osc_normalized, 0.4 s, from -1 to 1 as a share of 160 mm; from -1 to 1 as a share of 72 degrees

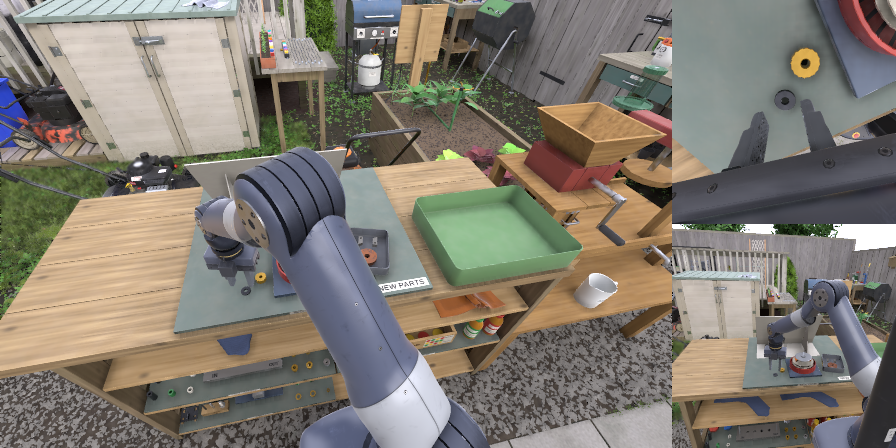R 500 277 61, 0 0 -100, -27 -96 0, 37. Base. Camera 21 137 690, 70 -15 -70, -22 -98 0

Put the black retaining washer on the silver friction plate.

[0.002, -0.006, -0.101, 0.000, 0.000, 0.000, 0.32, 0.000, 0.000, 0.000]
